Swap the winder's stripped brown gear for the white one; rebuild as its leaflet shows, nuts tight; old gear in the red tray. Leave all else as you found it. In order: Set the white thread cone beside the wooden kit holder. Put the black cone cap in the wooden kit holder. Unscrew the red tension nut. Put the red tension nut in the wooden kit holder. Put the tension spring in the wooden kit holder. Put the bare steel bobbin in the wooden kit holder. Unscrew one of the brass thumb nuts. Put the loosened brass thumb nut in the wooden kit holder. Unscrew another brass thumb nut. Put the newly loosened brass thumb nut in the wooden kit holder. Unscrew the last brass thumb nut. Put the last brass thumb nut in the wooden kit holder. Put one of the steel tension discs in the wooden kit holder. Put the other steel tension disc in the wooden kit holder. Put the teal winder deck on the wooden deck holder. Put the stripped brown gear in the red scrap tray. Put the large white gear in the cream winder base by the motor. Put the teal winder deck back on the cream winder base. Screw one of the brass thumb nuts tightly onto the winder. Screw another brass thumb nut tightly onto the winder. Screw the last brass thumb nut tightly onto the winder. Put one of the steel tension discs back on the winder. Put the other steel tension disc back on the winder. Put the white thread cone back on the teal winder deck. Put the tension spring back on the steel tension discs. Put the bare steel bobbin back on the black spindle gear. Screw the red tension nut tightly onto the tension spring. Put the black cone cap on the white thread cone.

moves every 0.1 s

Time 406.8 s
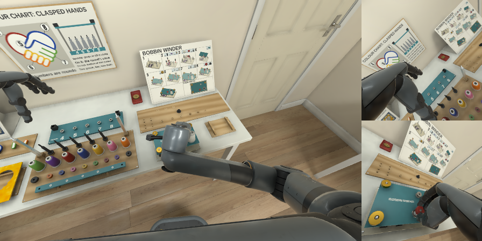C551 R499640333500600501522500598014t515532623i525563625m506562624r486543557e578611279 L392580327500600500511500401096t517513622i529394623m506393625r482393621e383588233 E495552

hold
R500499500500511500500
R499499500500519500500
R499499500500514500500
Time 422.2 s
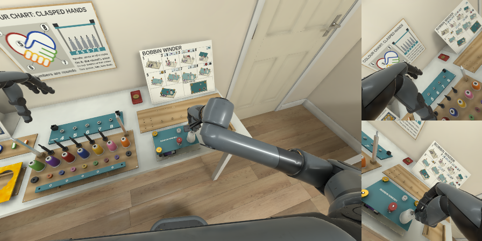C551 R514623339500600500468500595005t517534624i524555624m506554625r487542558e602597278 L391580327500600500511500401096t517513622i529394623m506393625r482393621e383588233 E495552

hold
hold
R496502500
R493504499
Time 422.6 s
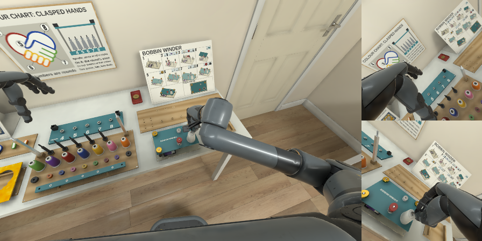C551 R513624339500600500468500595005t517534624i524555624m506554625r487542558e601597278 L391580327500600500511500401096t517513622i529394623m506393625r482393621e383588233 E495552

R494506499
R498507499
R500507500
R500506500500500501500
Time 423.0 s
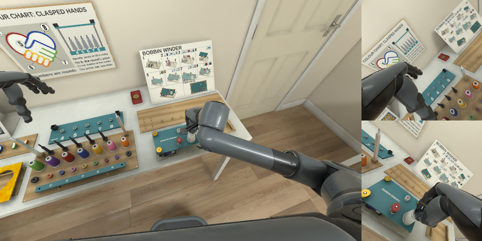C551 R512627339500600500468500595005t517534624i524555624m506554625r487542558e600598278 L391580327500600500511500401096t517513622i529394623m506393625r482393621e383588233 E495552

R500504500
hold
hold
hold
R500503500t500508498m500494497
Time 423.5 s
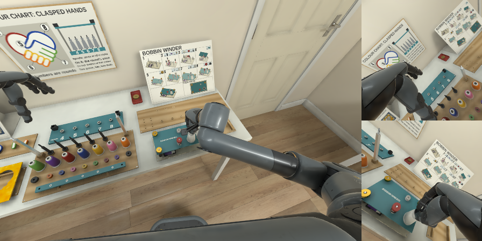C551 R512628339499600500468500595005t517534624i524555624m506554625r487542558e600599277 L391580327500600500511500401096t517513622i529394623m506393625r482393621e383588233 E495552

R500507500t500509498i500497499r500501499
R500509499
R500508499
R500506499m500494497r500500499
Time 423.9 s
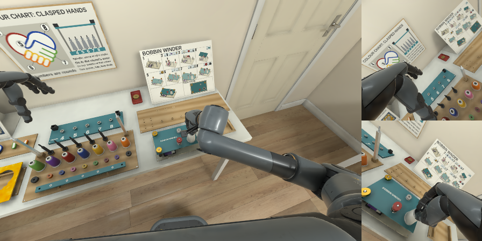C551 R511630339499600501468499595004t517534624i524555624m506554624r486543557e600599276 L391580327500600500511500401096t517513622i529394623m506393625r482393621e383588233 E495552

R501506499t500510497i500497499m500493497
Rt500512497i500496499
Rt500512496m500492496
hold
R501503500
R501501500
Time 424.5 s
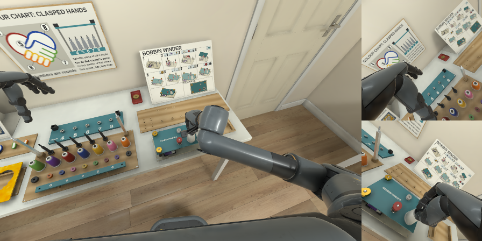C551 R511630339499600501468499595004t517534624i524555625m506554624r486543557e600599276 L391580327500600500511500401096t517513622i529394623m506393625r482393621e383588233 E495552

R500498500
R500496500
Rt499508498i500497499m500494497
Rt499509498m500493497
Rt500511497i500496498
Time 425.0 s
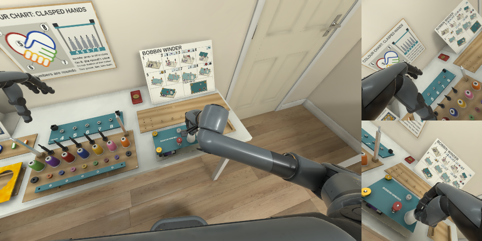C551 R512629339499600500468500595004t517534624i524555625m506554625r486543557e600599276 L391580327500600500511500401096t517513622i529394623m506393625r482393621e383588233 E495552

Rt500512496i500495498m500492496
Rt500509498i500496499m500494497
R501497500t500503499i500499500m500498499
Rt500499500i500501500m500501500
R500497500t500499500i500502500
Rt500498500i500502500m500502500
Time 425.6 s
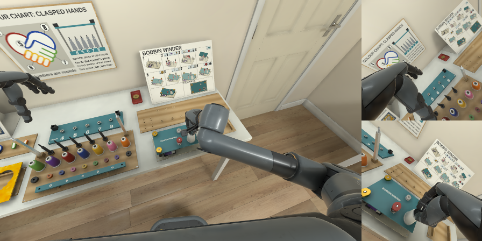C551 R512629339499600500468500595007t517532624i524556625m506555625r486543557e600599276 L391580327500600500511500401096t517513622i529394623m506393625r482393621e383588233 E495552

R500500499t500498500i500503500m500503500
R500499499t500495500i501506500m500507500r500499501
R500491499t500491500i501511500m500512500r500499505e502495505
R500481498t500487499i501515500m500516499r500499505
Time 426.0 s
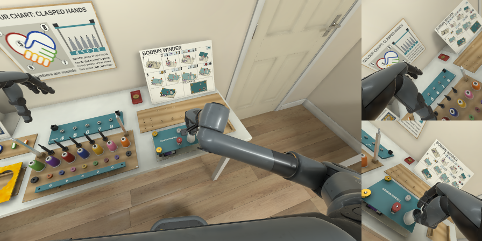C551 R511627339499600500468500595019t517527624i525563625m506563625r487542558e601598277 L391580327500600500511500401096t517513622i529394623m506393625r482393621e383588233 E495552

R500474493t500484499i502517500m500518499r500499505
R499471485t500483500i502517500m500518500r500499505
R498471475t500482500i502517500m500518500r500499504
R495473469500499499500t500482500i502517500m500517500r500500503e485519493
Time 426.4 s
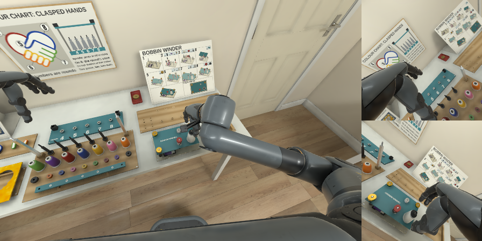C551 R511615332499600500468499595061t517507624i527585625m506585625r487540565e601596279 L391580327500600499511500401096t517513622i529394623m506393625r482393621e383588233 E495552

R495479473t500482499i502517500m500517500e453553471
R497485480500500500500t500486498i501513499m500516500r500500501e430564456
R499492486i501509498e438545461
R500497493e467519480
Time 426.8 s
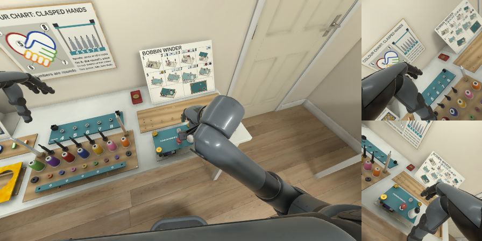C551 R510608323499600501467499594096t517488622i529603624m506605625r487540567e578618264 L392580327500600500511500401096t517513622i529394623m506393625r482393621e383588233 E495552

hold
L502500501
hold
hold
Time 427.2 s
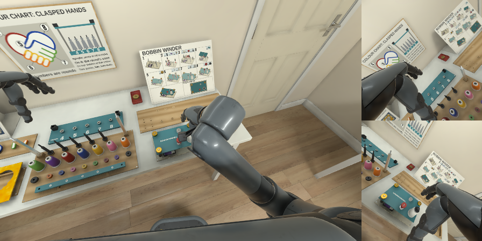C551 R510608322499600501467499594096t517487622i529606623m506607625r487540567e575619263 L391580327500600500511500401096t517513622i529394623m506393625r482393621e383588233 E495552

hold
hold
hold
hold
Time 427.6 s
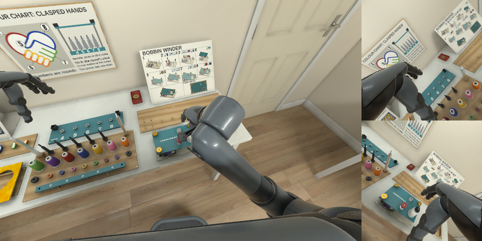C551 R510608323500600501467499594096t517487622i529606623m506607625r487540567e576619263 L392580327500600500511500401096t517513622i529394623m506393625r482393621e383588233 E495552

hold
hold
hold
hold
